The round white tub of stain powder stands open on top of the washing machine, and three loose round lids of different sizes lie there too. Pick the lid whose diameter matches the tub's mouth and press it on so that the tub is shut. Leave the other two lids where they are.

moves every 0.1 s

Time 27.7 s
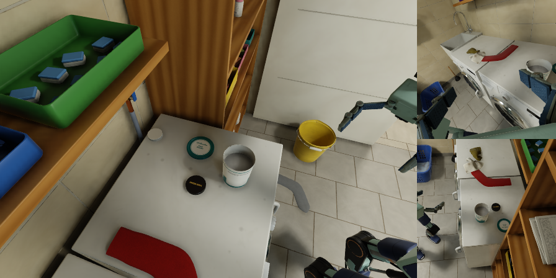C551 R595601327428545446441503581138e663514299

hold
R494497504500501499500
R484493509501503498500
R473491515502505496500
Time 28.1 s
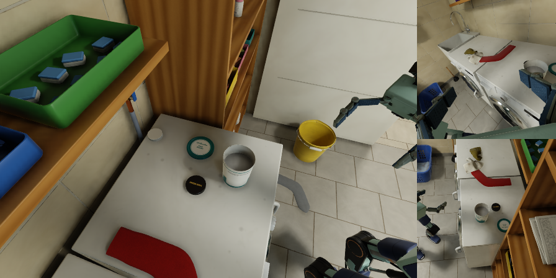C551 R590599330428547449444503583138e662514299

R465489520502506494500
R460489524502507494500
R457492526502508494500
R455496526502508494500
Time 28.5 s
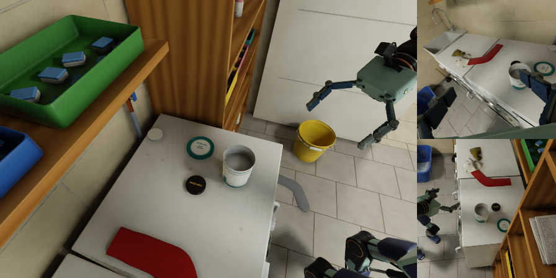C551 R572595340428555457452507588138e659514301

R456500526502508494500
R455503526503508494500
R456507526503509494500
R456511526503509494500
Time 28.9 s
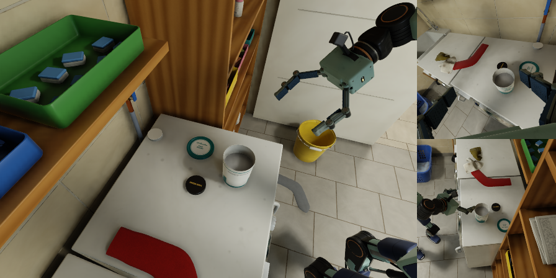C551 R553597351430563467463508593138e652518309

R458515526503508494500
R458519525503508494500
R459522524503509494500
R461526523503509494500
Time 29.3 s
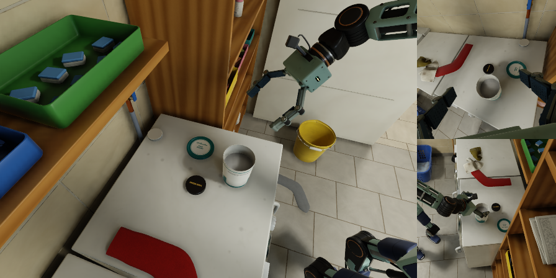C551 R534605361433571476475509596138e641524318

R463529522503508494500
R465532521503508494500
R467535520504508494500
R468538519504508494500
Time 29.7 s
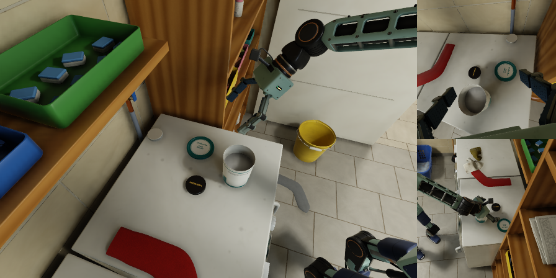C551 R519619370439578486486507599138e626535325

R470539518503508494500
R473541517503509494500
R474543515503509494500
R476544513503508493500
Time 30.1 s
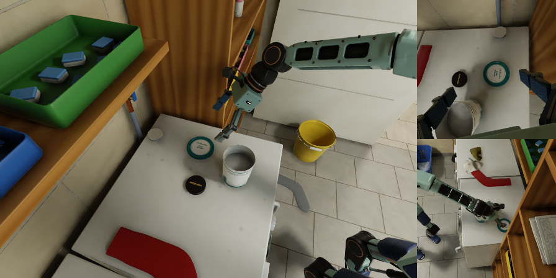C551 R507636377446584495499505600138e611548327

R478546514503507493500
R481543512503507494500
R485539509503507495500
R489531507503505497500
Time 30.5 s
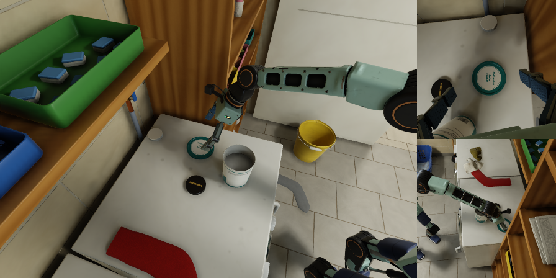C551 R499652381453588502508502600138e598566327

R492523506502504498500
R496514504501502498500
hold
R500501500
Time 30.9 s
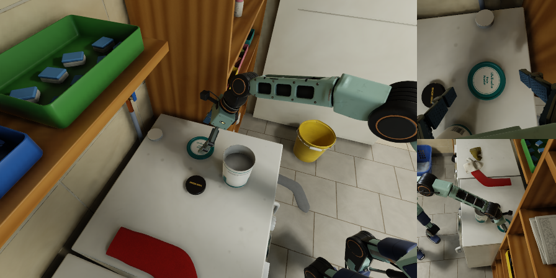C551 R497659382455589505511501599138e595573327

hold
R500501500501500500494
R498507500
R493517498500500500490
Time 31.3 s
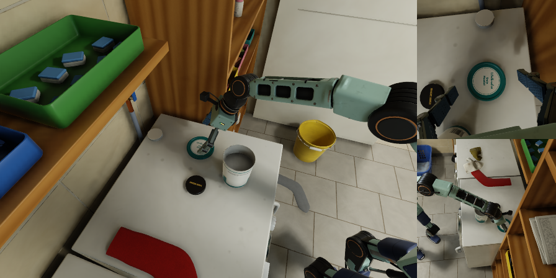C551 R496661382455589506511500599130e595573326

R492525497
R493526497
R496519498
R498512499
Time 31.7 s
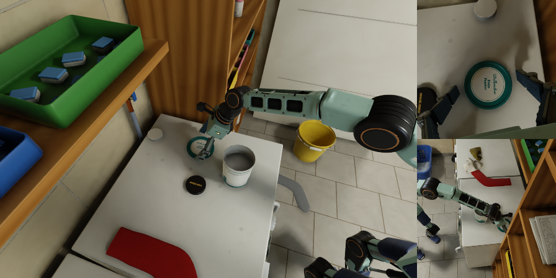C551 R494670381455589505511500599128e592582327

R499506500
R500503500
hold
hold
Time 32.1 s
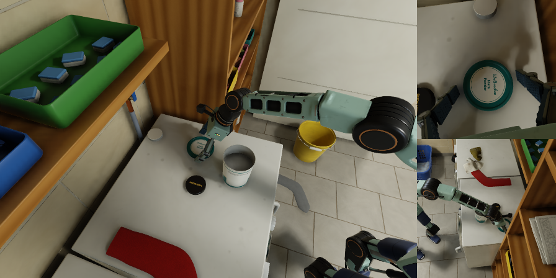C551 R494672381455589505512500599128e592583327

R500500500500500500462
hold
R500500500
hold
